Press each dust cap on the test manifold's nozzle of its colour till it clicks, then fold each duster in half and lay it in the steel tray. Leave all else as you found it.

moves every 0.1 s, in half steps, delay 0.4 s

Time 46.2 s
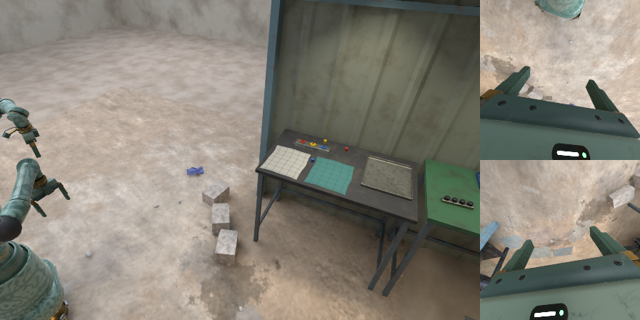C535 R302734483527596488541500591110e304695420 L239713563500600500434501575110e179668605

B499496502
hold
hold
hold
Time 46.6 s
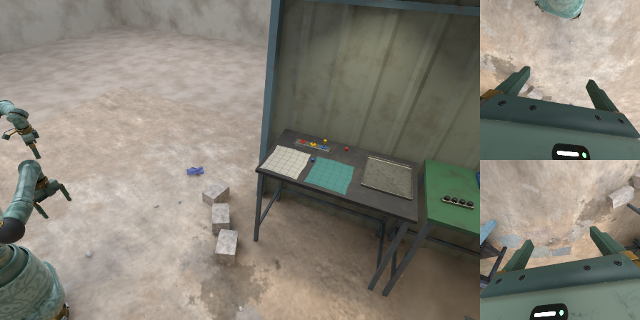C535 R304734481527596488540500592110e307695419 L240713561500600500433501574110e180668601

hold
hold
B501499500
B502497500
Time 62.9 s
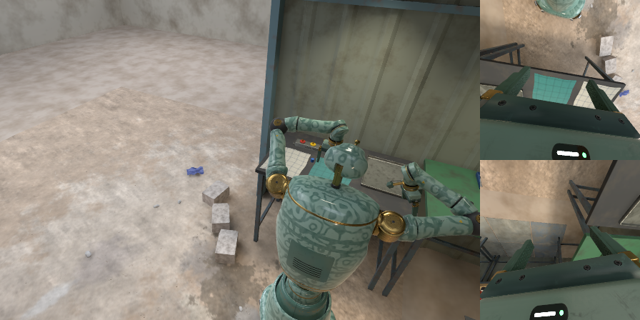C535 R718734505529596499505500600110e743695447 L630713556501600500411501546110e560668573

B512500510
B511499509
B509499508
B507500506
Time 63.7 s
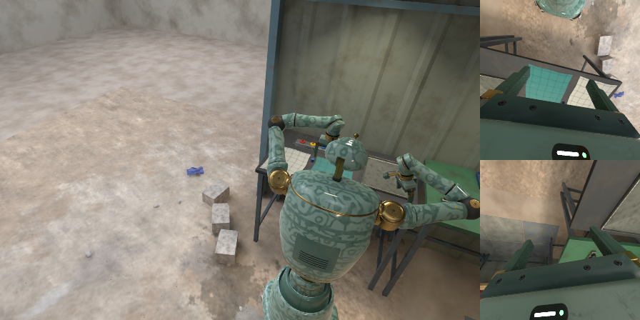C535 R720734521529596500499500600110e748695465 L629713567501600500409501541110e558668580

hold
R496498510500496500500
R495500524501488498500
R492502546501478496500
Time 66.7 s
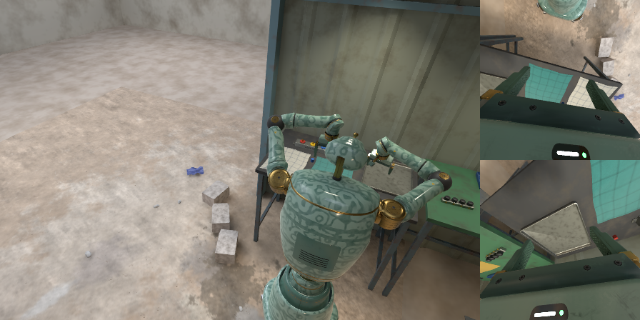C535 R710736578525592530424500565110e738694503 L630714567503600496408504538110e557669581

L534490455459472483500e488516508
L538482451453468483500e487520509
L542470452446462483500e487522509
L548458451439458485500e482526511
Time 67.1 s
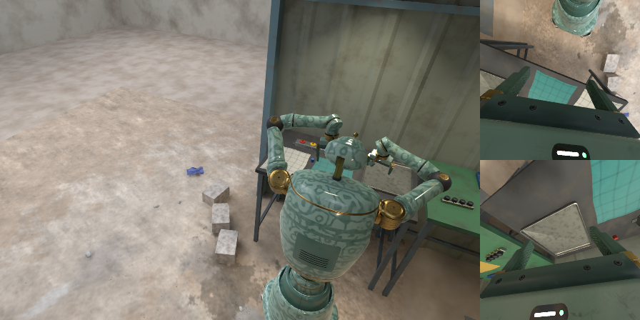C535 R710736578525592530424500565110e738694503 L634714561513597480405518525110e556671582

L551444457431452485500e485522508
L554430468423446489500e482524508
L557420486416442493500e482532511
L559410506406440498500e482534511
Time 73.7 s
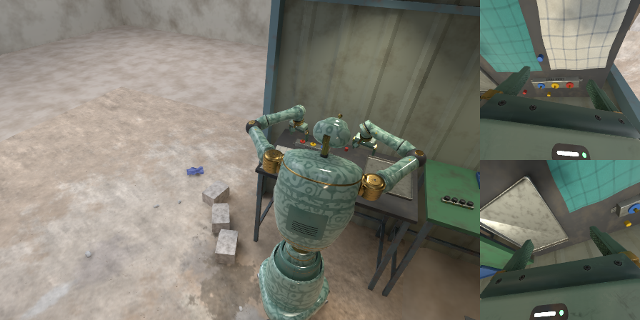C535 R702736625524592531422500562110e733695551 L608736661520596521429500570110e530703629

B525513503
B525513503
B524513503
B523513502
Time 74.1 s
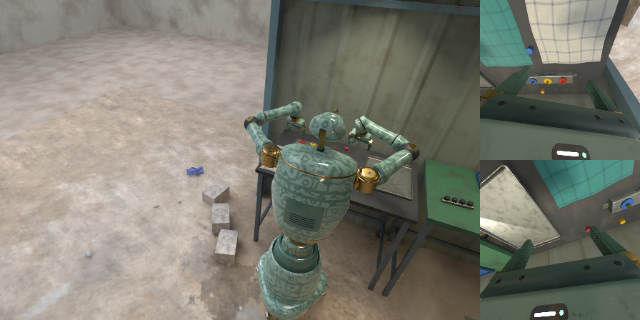C535 R699736637524592531421500562110e731695564 L606736673520596521428500569110e527703640

B522512502
B522512503
B521511503
B520511502
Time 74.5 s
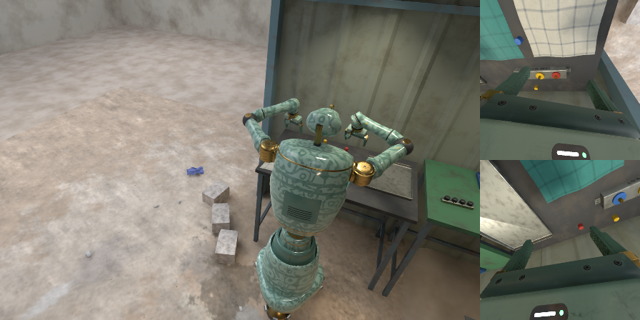C535 R697736650524592531421500561110e729695577 L603736684520596521427500569110e525703651

B518510502
B517509502
B516508502
B515508502
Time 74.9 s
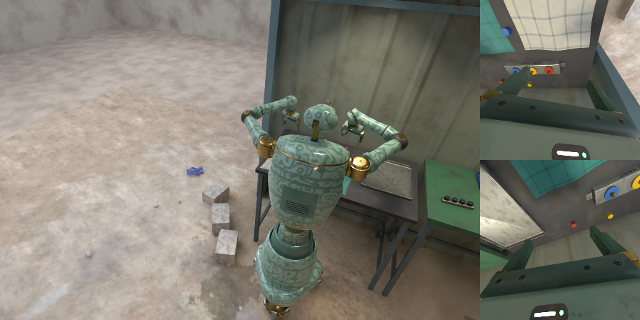C535 R694736660523592531420500561110e727695587 L600737694520596521427500568110e522703660

B513508502
B512507501
B510506501
B509504501
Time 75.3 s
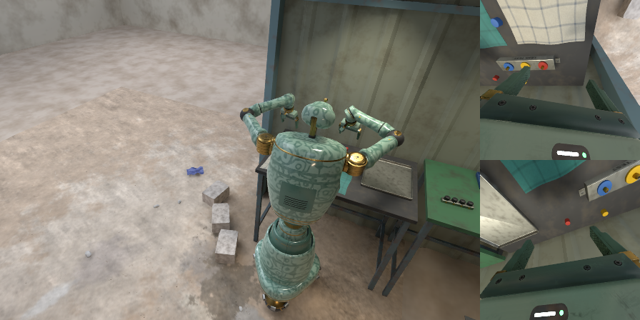C535 R693736668523592531420500560110e726695596 L599736701520596521427500568110e521703668

B507503501
B505503501
B504503501
hold
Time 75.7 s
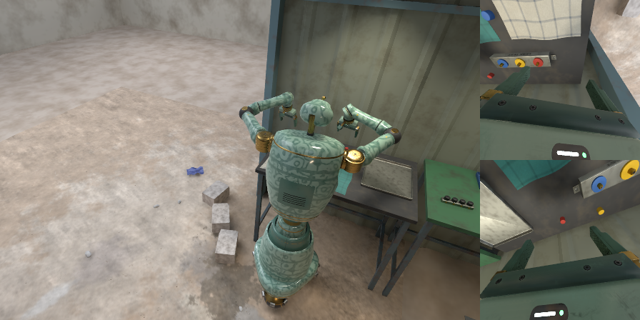C535 R691736674523592531420500560110e725695601 L597736706520596521426500568110e519703672

hold
hold
hold
hold
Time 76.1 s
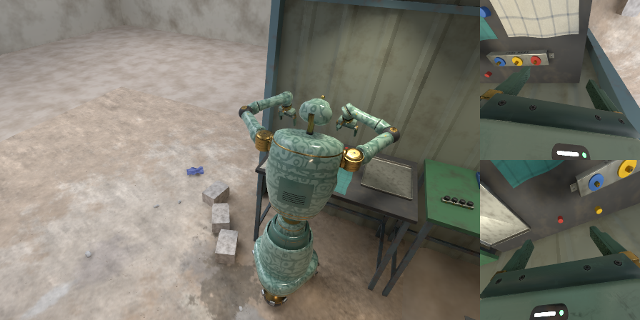C535 R691736676523592531420500560110e724695603 L596736708520596522426500567110e519703674

hold
hold
hold
R506510505500500500495 L509506489500502500497
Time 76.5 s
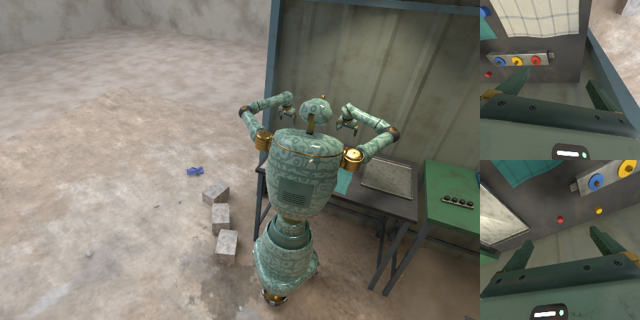C535 R691736676523592531420500560110e724695603 L596736708520596522426500567110e519703674

R514524515499500502482 L520518477499502502488
R526548528496500502500 L537534460499504502500
R534566540496500502486 L551544447499506502490
R539578547496500502500 L562554435497508503500
R543582548496500505486 L563556433497510503490
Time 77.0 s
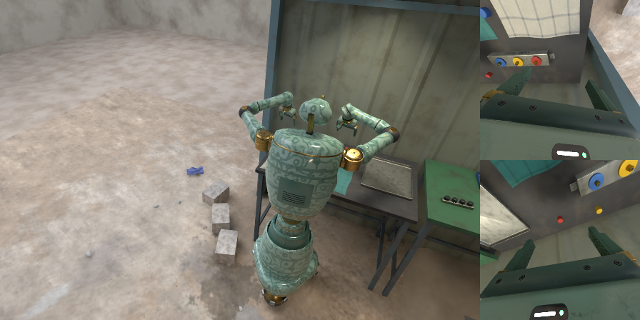C535 R692738677523592531420500560092e724696604 L598738706520596521427500568098e520703674

R545584549496500505500 L563556430497510503500
R545582549497500503487 L563556430497508503490
R543580548496500502500 L565556432496508502500
R539574544496498502495 L565556432496508502490
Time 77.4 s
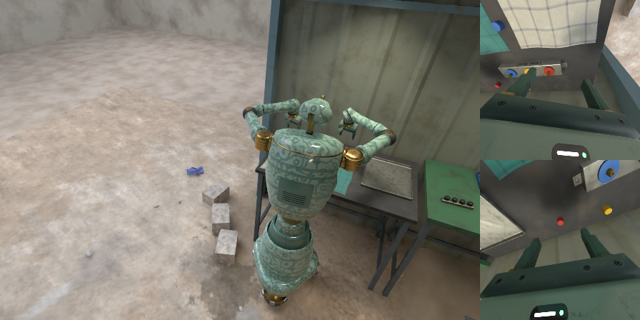C535 R700753686521594527420500560064e723704608 L610749694519596519430500572078e528707677

R529558533 L565556432497510503500
R519536521500500500500 L563556430497510503491e574538498
R509518511 L560552433497508503500
R503510503 L557550438499508502497
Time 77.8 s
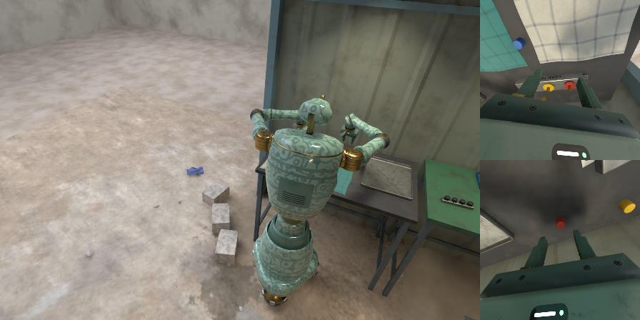C535 R708770697518595524420500560046e718713614 L624761680518597515435500576058e542712679

R500506500 L543538453499506502500
L527524468
L513514485498502499500
L504510495
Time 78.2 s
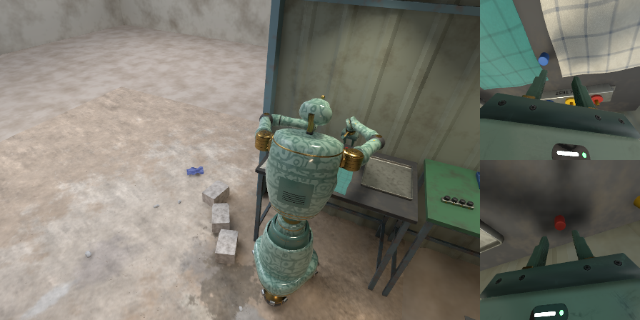C535 R711776700518596523420500560046e715716616 L637772666516598513439499580046e557718678

hold
L498502499
hold
hold
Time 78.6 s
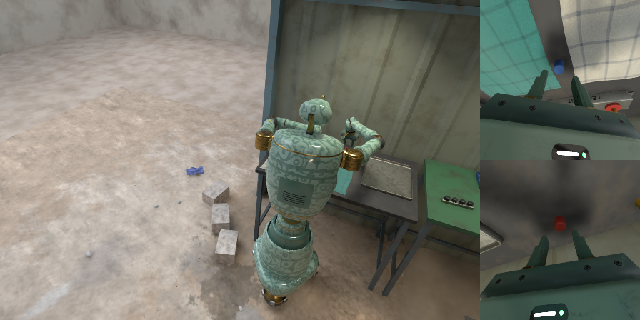C535 R711776700518595524420500560046e715716616 L641776662516598512441500581046e562721677

L500498500
hold
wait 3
L498498499
hold
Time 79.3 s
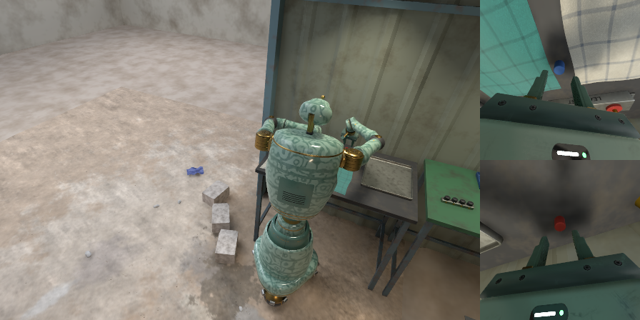C535 R711776700518595524420500560046e715716616 L640776662516598512441500581046e562722677

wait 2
R498508499 L503508497
R497520500 L504520498
R496534502 L506534500
R496542502 L506542500
R497538500 L503538497
R500528497 L500528497
R500512497 L498514499
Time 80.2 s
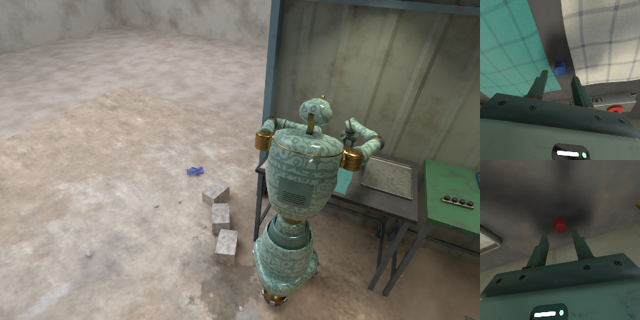C535 R711779700518595524420500560046e715718616 L641779662516598512441500581046e562724676

hold
R500498500
R500498500500500500460 L500498500500500500460
R500500500500500500460 L500498500500500500460
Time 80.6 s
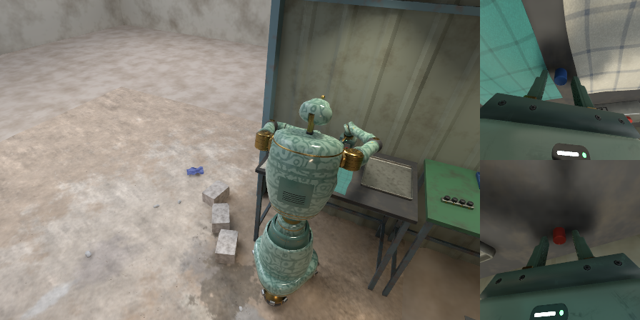C535 R711787700518595524420500560046e714722617 L642787662516598512441500581046e563728675

R498498499500500500469 L498498499500500500460
L500500497500500500477
hold
hold
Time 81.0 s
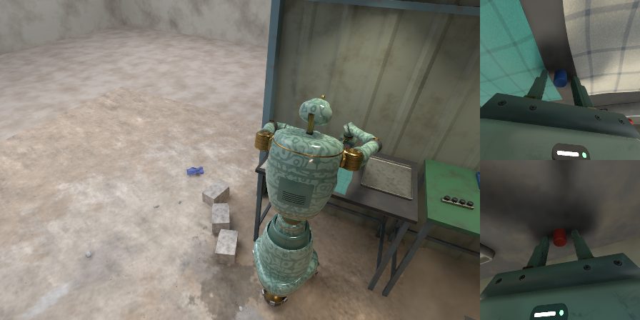C535 R711787700518595524420500560023e713722617 L642787662516598512441500581032e563728675

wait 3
R501484498 L500484500
R501466496500498500500e508490494 L500466500
R509442481500492500500 L500438500
R517426462500484500500 L502416501
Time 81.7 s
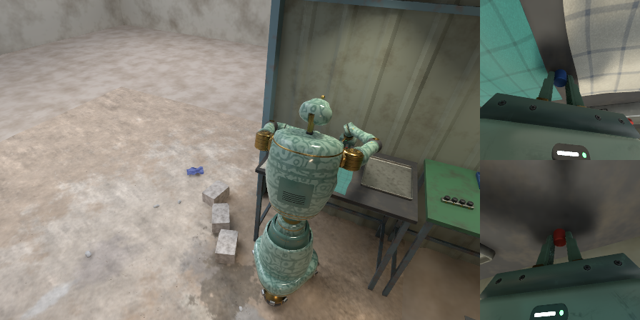C535 R710787700518595524420500560022e713722617 L642787662516598512441500581023e563728675

R526416446499478502500 L511404515e510440506
R531418437499474502500 L523410531e520448501
R531420434499474502500 L541432554
R530426438499474502500 L558456571
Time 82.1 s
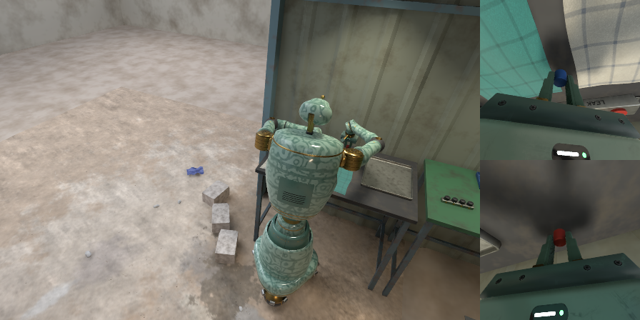C535 R712776696517595525417500555022e719717612 L642775662516598512441500581023e563720676

R522444453499480502500 L563470581
R513464469498488499500 L563476583
R506482484498494499500 L563478583
L559480578
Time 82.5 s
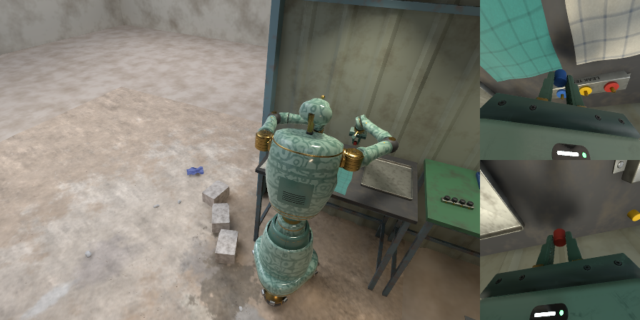C535 R719760684511595528408500539022e729708598 L650761672516598511441500581023e569712676

L545484558504500498500
L528492538
L513500519
L503510508
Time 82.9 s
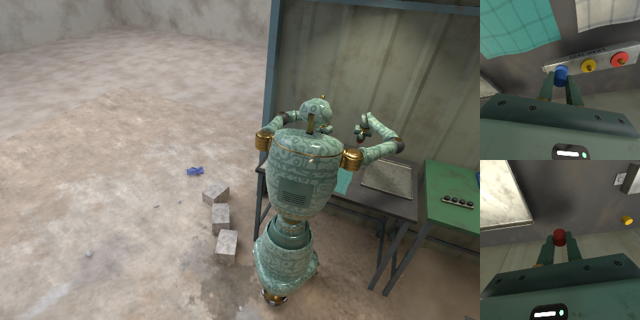C535 R720755680510596528406500533022e731706594 L662756689515598510441501581023e583710670

L500512500
L498510499
R498498499 L498506499
hold
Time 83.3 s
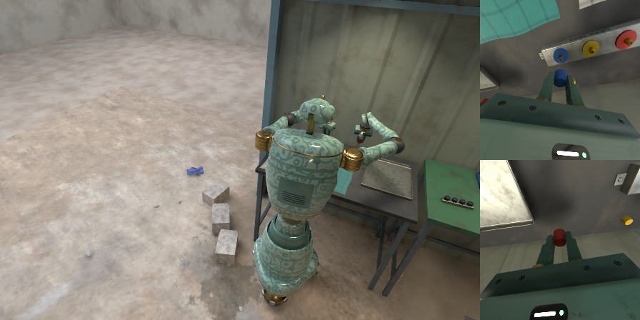C535 R720755680510596528406500533022e731706594 L666756694516598512441500581023e588710667

hold
hold
L501514498
L501532498
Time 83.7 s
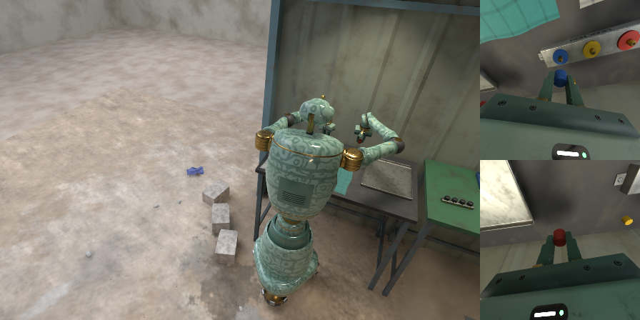C535 R720755680510596528406500533022e731706594 L666758694516598512441500581023e588711667

L503556500
L503570500
L503566497
L500552497
L500538500
